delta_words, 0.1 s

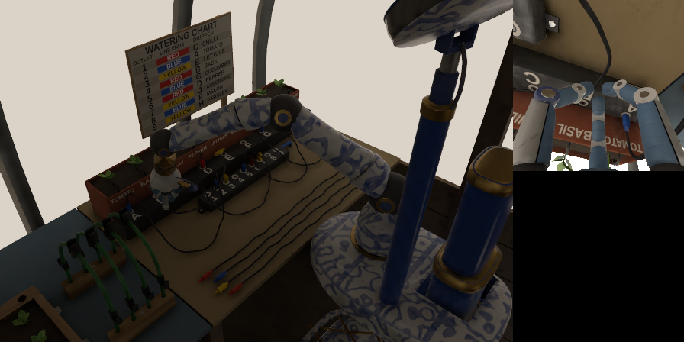R -286 939 1061, -14 97 19, -81 0 -58, 13, tips 0 -16 145, 12 7 144, -12 7 144. Base. Camera 1037, -1 62 79, 100 1 0

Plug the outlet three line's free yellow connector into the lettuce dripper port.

R left 1 down 16 near 1 tipaway 1 cw 1 open 1t500497502i504503502m496502502 B500500500
